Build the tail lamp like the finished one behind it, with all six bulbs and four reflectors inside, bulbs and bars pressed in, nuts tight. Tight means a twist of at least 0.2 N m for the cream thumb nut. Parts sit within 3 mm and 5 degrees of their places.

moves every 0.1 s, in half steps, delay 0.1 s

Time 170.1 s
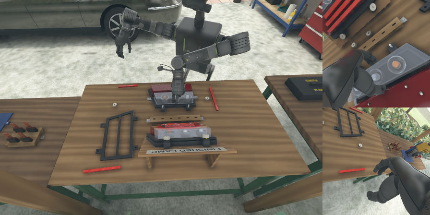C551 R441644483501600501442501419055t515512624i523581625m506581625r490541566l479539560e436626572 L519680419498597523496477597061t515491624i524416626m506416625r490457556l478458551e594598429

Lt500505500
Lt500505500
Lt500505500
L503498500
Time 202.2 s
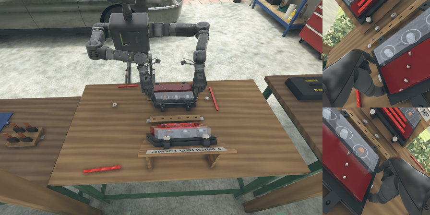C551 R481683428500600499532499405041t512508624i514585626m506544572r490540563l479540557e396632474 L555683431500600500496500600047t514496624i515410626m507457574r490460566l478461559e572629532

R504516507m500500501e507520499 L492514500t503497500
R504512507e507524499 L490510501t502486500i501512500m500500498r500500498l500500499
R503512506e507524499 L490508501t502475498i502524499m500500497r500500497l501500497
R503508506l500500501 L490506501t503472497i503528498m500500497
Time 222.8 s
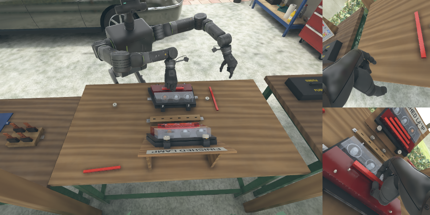C551 R516678432491599493514494401002t518534606i519557607m506545563r490543556l478542551e447619424 L613677471500600500446500584047t515495625i515411626m506457574r490460566l479461560e573627566

R497500500500500494500
R497498500
hold
hold
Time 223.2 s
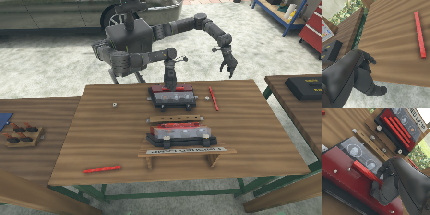C551 R516679432494600493513494401002t518534606i519557607m506545563r490543556l478542551e446619423 L613677471500600500446500584047t515495625i515411626m506457574r490460566l479461560e573627566

hold
Rt500503499i501496498
Rt501500500i500499500
Rt500499500i500501500
Rt500498500i500502500
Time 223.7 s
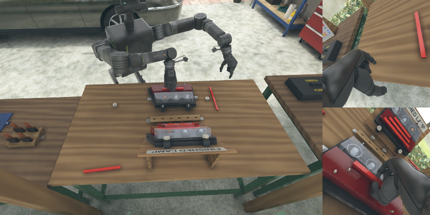C551 R516679432494600493513494401003t519534607i518558608m506545563r490543556l478542551e446619423 L613677471500600500446500584047t515495625i515411626m506457574r490460566l479461560e573627566

Rt500497500i500502499
Rt500497500i500503499
Ri499503500m500500501
Rt499499500i499503501m500499505r500499502l500500503
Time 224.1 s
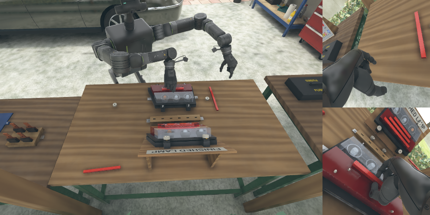C551 R516679432494600493513494401008t518530606i518561607m506545563r490543556l478542551e446619423 L613677471500600500446500584047t515495625i515411626m506457574r490460566l479461560e573627566

Ri499502501m500499506r500498506l500499503
Rm500500506r500498504l501498506
Ri500501500m500500506r500498507l500499504
Rm500500502l500500503
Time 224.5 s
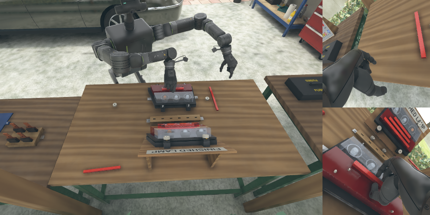C551 R516679432494600493513494401009t518530606i518563608m506544570r490541561l478540556e446619423 L613677471500600500446500584047t515495625i515411626m506457574r490460566l479461560e573627566

Rm500500502r500499505l500500502
R497496500t500498500i500502500m500500502r500500502
R494480497m500499503
R486466488m500500502l501500501
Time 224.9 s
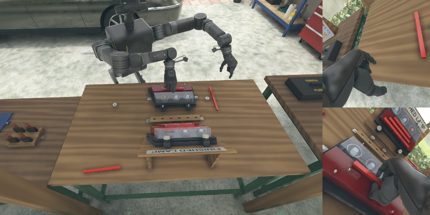C551 R516678432494600493513494401011t517529606i518565608m506544573r490540566l478540558e446618423 L613677471500600500446500584047t515495625i515411626m506457574r490460566l479461560e573627566

R465464464m500500501
R442474439501500499500l500499501e431484463
R425484417l500499501e410488455
R415488407503500500500e400494456
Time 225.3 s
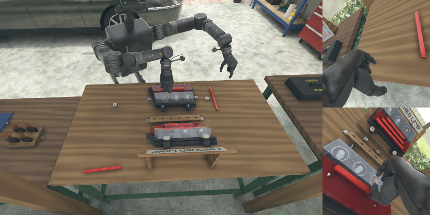C551 R507672421495600493513494401012t518528606i518565608m506544574r490540566l478539559e433615417 L613677471500600500446500584047t515495625i515411626m506457574r490460566l479461560e573627565

R413492404503500500500e393500460
R413490404
R414492405
R414496405
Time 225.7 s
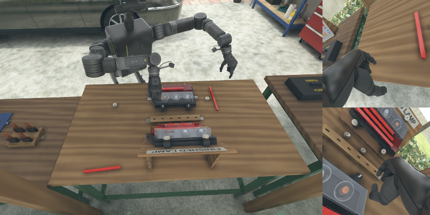C551 R489671402495600495513496401012t518528606i518565608m506544574r490540566l479539560e411616410 L613677471500600500446500584047t515495625i515411626m506457574r490460566l479461560e573627566

R414496405501502499500e397514488
R413498404e401512495
R411498402e406512501
R413498404500500500500e415518504
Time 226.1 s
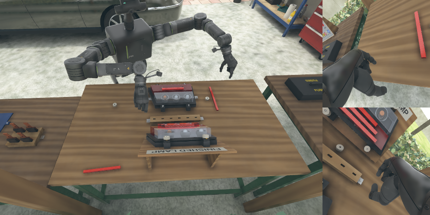C551 R472671383495600496513496401012t518528606i518565608m506544574r490540566l479539560e391619409 L613677471500600500446500584047t515495625i515411626m506457574r490460566l479461560e573627566

R413500404501500499500e423520508
R414502405e429518511
R413504404
R413506404500500500500
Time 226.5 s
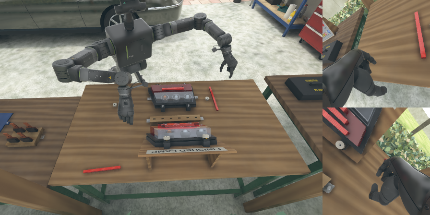C551 R455671364496600497513497401012t518528606i518565608m506544574r490540566l479539560e377622411 L613677471500600500446500584047t515495625i515411626m506457574r490460566l479461560e573627566

R413508404
R415508407e466514510
R414510405501502499500e473514509
R414512405e483514505
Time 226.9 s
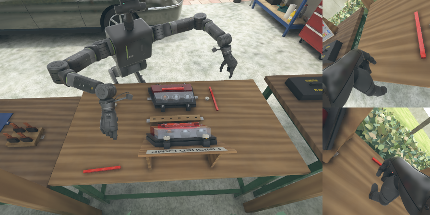C551 R438674345496600498513499401012t518528606i518565608m506544574r490540566l479539560e369626413 L613677471500600500446500584047t515495625i515411626m506457574r490460566l479461560e573627566

R414518405e494516500
R417520405e504516496
R418522407500500500500e517516492
R418532410
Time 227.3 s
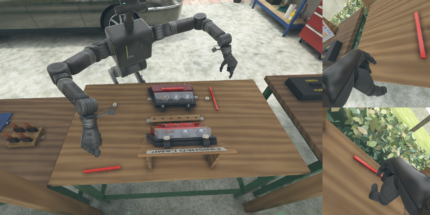C551 R421678326496600499512500401012t518528606i518565608m506544574r490540566l479539560e369629412 L613677471500600500446500584047t515495625i515411626m506457574r490460566l479461560e573627566

R426540416
R434552428
R457554450499500499500
R473550470
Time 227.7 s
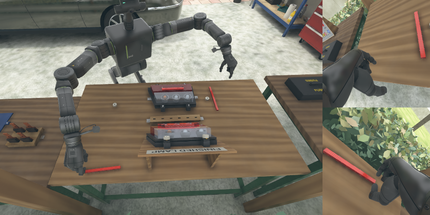C551 R408688311496600500512500401012t518528606i518565608m506544574r490540566l479539560e377636409 L613677471500600500446500584047t515495625i515411626m506457574r490460566l479461560e573627566

R491532490
hold
hold
R500498503
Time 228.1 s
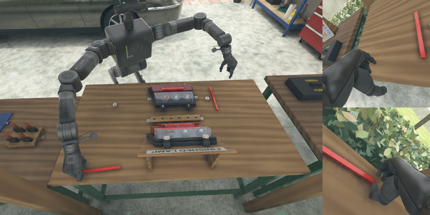C551 R406692310497600499512500401012t518528606i518565608m506544574r490540566l479539560e379638408 L613677471500600500446500584047t515495625i515411626m506457574r490460566l479461560e573627566

hold
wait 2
R503498503
hold
hold
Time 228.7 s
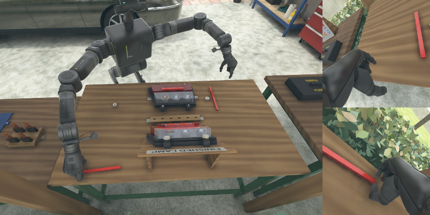C551 R407692310497600499512500401012t518528606i518565608m506544574r490540566l479539560e379638408 L613677471500600500446500584047t515495625i515411626m506457574r490460566l479461560e573627566

hold
R497508503
R497518503
R497522503501502501500
R499518501
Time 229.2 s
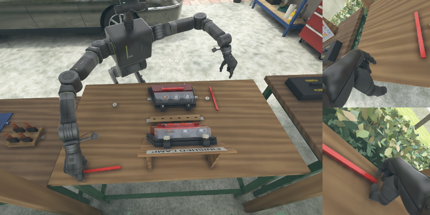C551 R406695310497600499512500401012t518528606i518565608m506544574r490540566l479539560e380640408 L613677471500600500446500584047t515495625i515411626m506457574r490460566l479461560e573627566

R499510501500500500500
hold
hold
hold
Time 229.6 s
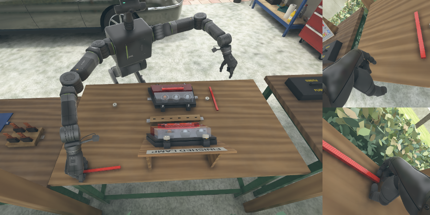C551 R406697310496600500512500401012t518528606i518565607m506544574r490540566l479539560e380640408 L613677471500600500446500584047t515495625i515411626m506457574r490460566l479461560e573627566

Ri499501500
Rt500505500i500495500
R500498503
hold
Ri501496501
Rt500502500i501496501
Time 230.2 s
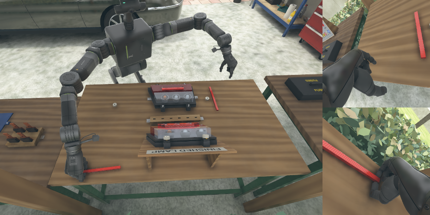C551 R406697310496600500512500401005t518533607i518561607m506544574r490540566l479539560e380640408 L613677471500600500446500584047t515495625i515411626m506457574r490460566l479461560e573627566

Ri501495500
Ri500497500
Rt501505496i501494496m500500499r500500499l500500499
Rt501513492i502488492m500500497r500500497l501500497
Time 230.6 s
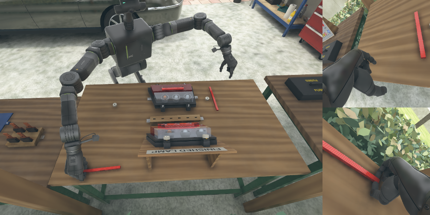C551 R406696310496600500512500401002t518533607i519557608m506544574r490540566l479539560e380640408 L613677471500600500446500584047t515495625i515411626m506457574r490460566l479461560e573627566

Rt502518489i503484489
Rm500500497r500500497
Rt502519490i503482489m500500497r500500497l501500497
R499494501501500499500m500500497
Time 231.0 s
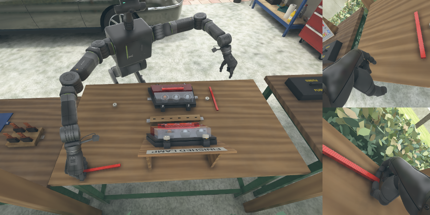C551 R406697310496600500512500401001t518534606i519557608m506544571r490540562l479539557e380640408 L613677471500600500446500584047t515495625i515411626m506457574r490460566l479461560e573627566

R499490501500500497500m500500497r500500497
R497484500500500494500t503519489m500500497r500500497l500500498
R496476501500500494500
R499468501500500494500i504482487m500500497r500501498l500501498
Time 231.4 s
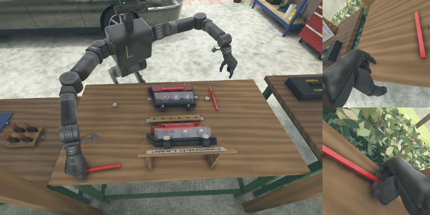C551 R406695309499600500512500401001t517534606i518557609m507544567r491540559l479539554e379640408 L613677471500600500446500584047t515495625i515411626m506457574r490460566l479461560e573627566

R500462503
R500466503
Rm500501498r499501499l500501499
hold
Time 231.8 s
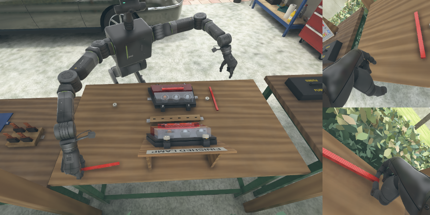C551 R406689310500600500512500401001t517534606i519557609m507544564r491541558l479540552e379638408 L613677471500600500446500584047t515495625i515411626m506457574r490460566l479461560e573627566

hold
R504474507r500501499l500501499e497482500
R511448517501502499500
R525426539
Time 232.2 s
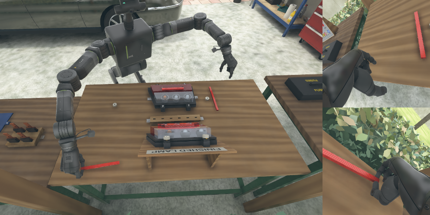C551 R407684311501600500511500401002t517534606i519557609m507545563r490542556l478542551e377635409 L613677471500600500446500584047t515495625i515411626m506457574r490460566l479461560e573627566

R539424564500504500500r500502499
R555430585
R566440597500504500500
R572454602e469472517
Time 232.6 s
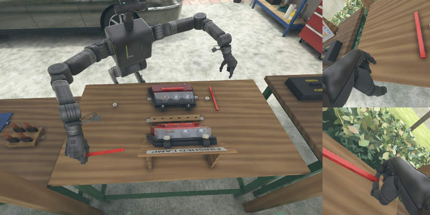C551 R418671325501600500509500400002t517534606i519557609m507545563r490543555l478542551e367628413 L613677471500600500446500584047t515495625i515411626m506457574r490460566l479461560e573627566

R573464607501502499500
R574470608501502499500
R574474608501504499500
R574480608
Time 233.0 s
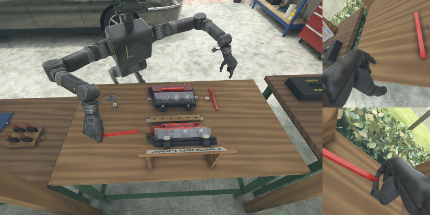C551 R432665346501600499507499400002t517534606i519557609m507545563r490543555l478542551e364624415 L613677471500600500446500584047t515495625i515411626m506457574r490460566l479461560e573627566

R576484610503502500500e522478494
R576488610503502500500e533474492
R577488611503504500500e542472489 Le500502497
R577494611e552478485
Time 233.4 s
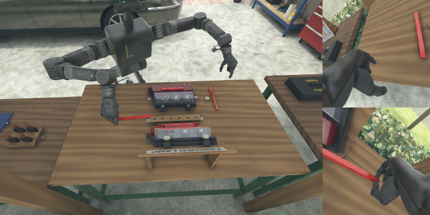C551 R448662368501600500505500400001t517534606i519557609m507545563r490543555l478542551e369620414 L613677471500600500446500584047t515495625i515411626m506457574r490460566l479461560e573626565

R577494608501502499500e560476486
R577494608501502499500e567470488
R573498610501504499500
R573502610
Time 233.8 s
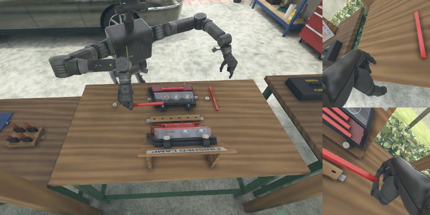C551 R463662389502600500503500400001t517534606i519557609m507545563r490543555l478542551e382615411 L613677471500600500446500584047t515495625i515411626m506457574r490460566l479461560e573627566

R576506610
R576508610503502500500e606474501
R574510608501504499500
R571512608
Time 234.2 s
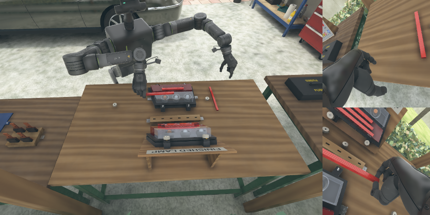C551 R479663411502600500501500400001t517535606i519557609m507545563r490543555l478542551e403610411 L613677471500600500446500584047t515495625i515411626m506457574r490460566l479461560e573627565

R570520607501502499500e616470530
R567524601500504500500e614466539
R561528591
R546536572501502499500
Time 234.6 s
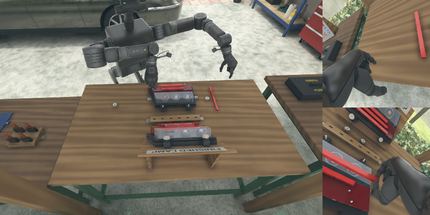C551 R493669431502600500498500400001t517535606i519557609m507545563r490543555l478542551e425606417 L613677471500600500446500584047t515495625i515411626m506457574r490460566l479461560e573627566

R529538547
R513526523
R504510507
hold
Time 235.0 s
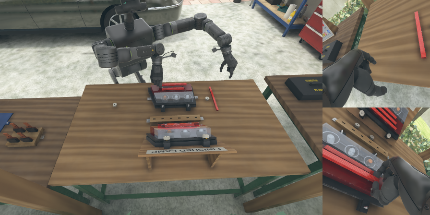C551 R498674437502600500498500400001t517535606i519557609m507545563r490543555l478542551e433609419 L613677471500600500446500584047t515495625i515411626m506457574r490460566l479461560e573627565

R497498500
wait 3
R494498500
Rt504518489i504482486
hold
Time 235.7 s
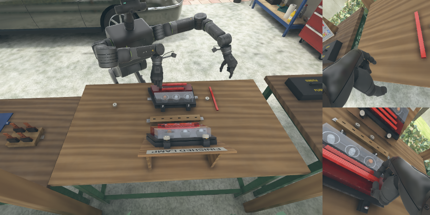C551 R497674437502600501498501400002t517534606i519557609m507545563r490543555l478542551e433609419 L613677471500600500446500584047t515495625i515411626m506457574r490460566l479461560e573627565

hold
R497504497490498501500
R497510497481494503500
R499508499484496506500
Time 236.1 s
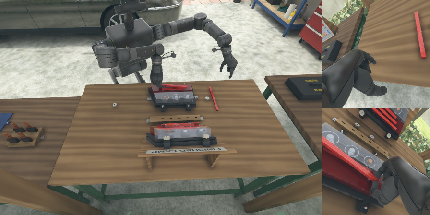C551 R497675436502600497499497400002t519534607i518557608m507545563r490543555l478542551e434608420 L613677471500600500446500584047t515495625i515411626m506457574r490460566l479461560e573627565

R499502501
R497500500498500504500
R497500500500498503500
hold
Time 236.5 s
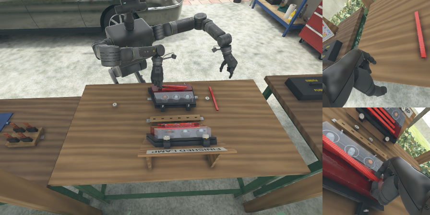C551 R497676436498600492501492400002t519534607i518557608m507545563r490543555l478542551e436608421 L613677471500600500446500584047t515495625i515411626m506457574r490460566l479461560e573627565

hold
hold
R497498500501496501500
R497498500504490502500
R496496498504488502500
